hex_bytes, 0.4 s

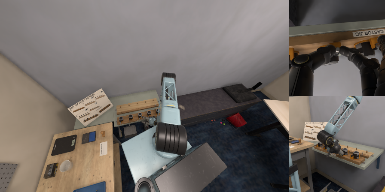R 63 1130 518, -36 68 64, -93 -20 -30, 4, tips 0 -14 175, 30 95 176, 0 14 177, -30 95 177. Base. Camera 2049, 0 79 61, 100 0 0

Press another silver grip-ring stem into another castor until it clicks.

7997F0869800800800FFF8008008008008008008008008008008008007FA800801
